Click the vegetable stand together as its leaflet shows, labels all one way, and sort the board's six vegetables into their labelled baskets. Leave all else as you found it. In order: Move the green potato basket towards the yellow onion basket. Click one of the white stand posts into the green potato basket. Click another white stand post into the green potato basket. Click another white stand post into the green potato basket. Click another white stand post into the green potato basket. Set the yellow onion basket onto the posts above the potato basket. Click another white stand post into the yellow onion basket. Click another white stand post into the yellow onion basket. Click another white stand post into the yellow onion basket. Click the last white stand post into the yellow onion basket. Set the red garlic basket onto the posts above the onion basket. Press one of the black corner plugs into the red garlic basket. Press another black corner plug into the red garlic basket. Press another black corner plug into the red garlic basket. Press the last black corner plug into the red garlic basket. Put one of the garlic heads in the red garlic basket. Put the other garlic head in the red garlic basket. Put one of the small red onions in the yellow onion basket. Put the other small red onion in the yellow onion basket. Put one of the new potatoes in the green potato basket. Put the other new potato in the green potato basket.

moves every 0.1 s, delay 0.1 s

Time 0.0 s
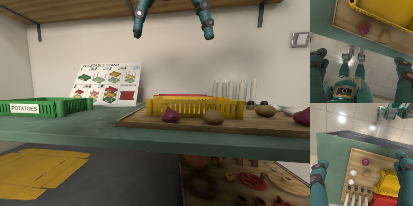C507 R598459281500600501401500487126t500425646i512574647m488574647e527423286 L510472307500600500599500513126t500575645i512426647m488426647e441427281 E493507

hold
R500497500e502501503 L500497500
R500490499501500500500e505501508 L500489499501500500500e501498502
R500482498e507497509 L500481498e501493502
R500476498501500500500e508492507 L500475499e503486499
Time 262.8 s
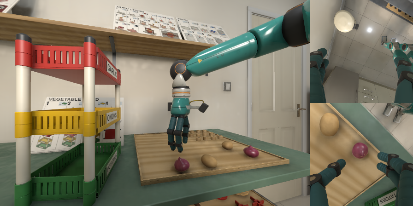C500 R519534341499600500446499416062t500460646i512539646m488538646e587456314 L375496171500600500581500558126t500575645i512426647m488426647e417454111 E464500

hold
hold
R500500499500492500500t500498500i500501500m500502500
R499500499500484500500
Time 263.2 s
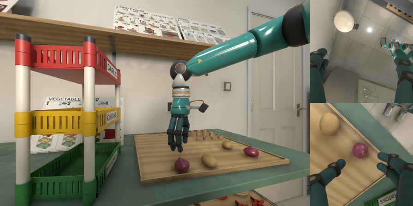C500 R519534340499600500453499412063t500459646i512539646m488539646e587456314 L375496171500600500581500558126t500575645i512426647m488426647e417454111 E464500

R499500499500479500500
R499500499500476500500
R499500499500475499500
R499500499500476499500
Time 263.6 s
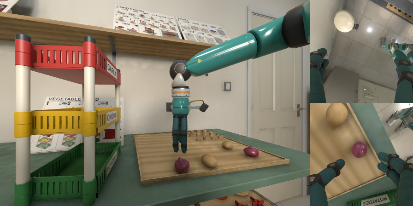C500 R519534340500600500487500401064t500458646i512540646m488540646e587456315 L375496171500600500581500558126t500575645i512426647m488426647e417454111 E464500

R499500499500480500500
R499500499500484500500
R499500499500491500500
hold
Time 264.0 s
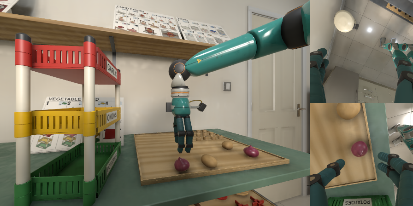C500 R518534340500600500507500400065t500458646i512540646m488540646e587457315 L375496171500600500581500558126t500575645i512426647m488426647e417454111 E464500

R500500500
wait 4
R501500500
hold
hold
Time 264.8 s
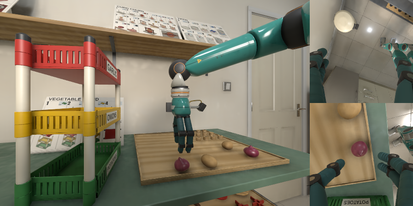C500 R519534340500600500507500400065t500458646i512540646m488540646e587457315 L375496171500600500581500558126t500575645i512426647m488426647e417454111 E464500

hold
R503512502
R505525504
R504530504e496508504
R502527503e495507504
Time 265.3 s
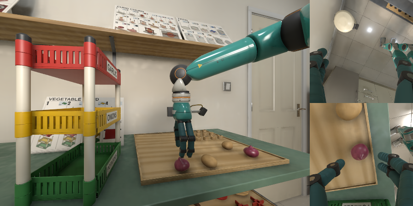C500 R520541341500600500506500400065t500458646i512540646m488540646e587459316 L375496171500600500581500558126t500575645i512426647m488426647e417454111 E464500

R501525501e494506504
R501522500
R500512500
hold
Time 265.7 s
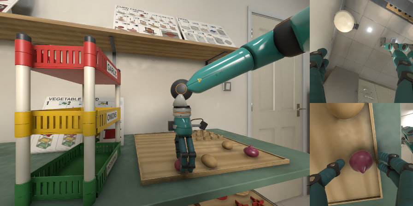C500 R520551341500600500506500400065t500458646i512540646m488540646e585462317 L375496171500600500581500558126t500575645i512426647m488426647e417454111 E464500

R500501500
Rm500500501
Ri500501500
hold
Rt500505500i500495500m500495500
hold
Rt500505500
